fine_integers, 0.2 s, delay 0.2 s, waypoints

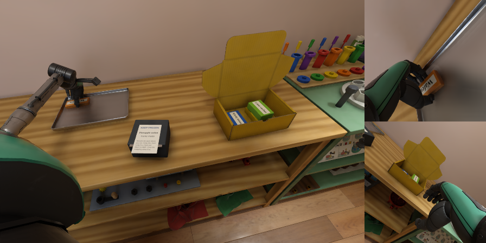R 452 -226 1031, 31 18 -94, 67 66 34, 55, tips 15 12 124, 21 82 125, 4 82 126, -13 82 122, -27 85 109. L 427 758 881, -22 26 -94, -75 -66 -1, 39, tips 15 -19 124, 21 -73 126, 4 -74 125, -13 -69 122, -28 -71 109. Base. Head 27 41. Camera 111 38 1341, 62 34 -71, 45 -89 -4
45168,-22563,103131,11367,26604,4218,5502,1503,1191,12446,2060,8208,12510,376,8178,12559,-1258,8249,12171,-2737,8487,10947,42721,75792,88109,-26910,12217,4675,3914,1530,-1929,12425,2085,-7327,12559,412,-7359,12506,-1270,-6861,12186,-2759,-7055,10926,0,0,0,4729,7142

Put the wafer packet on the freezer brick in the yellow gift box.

45175,-22550,103129,11367,26605,4216,5488,1508,1201,12448,2064,8260,12514,382,8215,12574,-1255,8314,12161,-2807,8445,10875,42715,75790,90710,-26821,12315,4599,2262,1672,-3348,12163,2085,-6419,12345,411,-6810,12405,-1274,-6485,12099,-2759,-6856,10926,29,-30,-3,4718,7144
